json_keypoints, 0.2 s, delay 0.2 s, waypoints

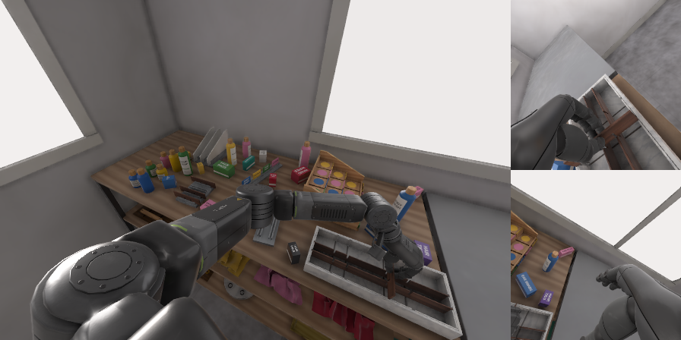R 571 -166 448, 0 0 -100, 100 0 0, 96, tips 15 -12 123, 21 106 124, 4 106 125, -13 107 122, -28 104 102. L 519 -55 82, 6 -1 -100, -20 98 -2, 0, tips 14 -40 124, 23 -54 125, 6 -53 125, -10 -43 56, -22 -42 51. Base. Head 42 36. Camera 66 58 642, 59 54 -60, 67 -74 -1
{"right": {"points": [571.5, -166.0, 567.6, 513.5, -165.7, 447.6, 629.5, -165.7, 447.6], "thumb": [14.9, -12.0, 123.1], "index": [21.1, 105.6, 124.2], "middle": [3.9, 106.3, 125.3], "ring": [-12.5, 106.7, 121.6], "little": [-28.1, 104.3, 102.2]}, "left": {"points": [512.1, -54.1, 201.4, 517.3, -45.4, 81.4, 521.2, -65.0, 81.8], "thumb": [14.3, -40.4, 124.0], "index": [22.7, -54.5, 125.1], "middle": [5.8, -53.5, 125.0], "ring": [-9.9, -43.0, 55.9], "little": [-21.9, -42.1, 50.7]}, "base": [0.0, 0.0, 0.000], "head": [0.732, 0.630]}

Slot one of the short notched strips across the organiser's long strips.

{"right": {"points": [571.7, -166.1, 567.5, 513.6, -166.2, 447.5, 629.6, -166.1, 447.4]}, "left": {"points": [518.2, -52.8, 196.2, 518.1, -46.0, 75.9, 521.8, -65.9, 76.5], "thumb": [16.6, -60.4, 115.9], "index": [21.4, -44.1, 120.7], "middle": [5.4, -44.2, 120.2], "ring": [-10.1, -42.4, 55.8], "little": [-21.4, -41.7, 51.0]}, "base": [0.0, 0.2, 0.000]}
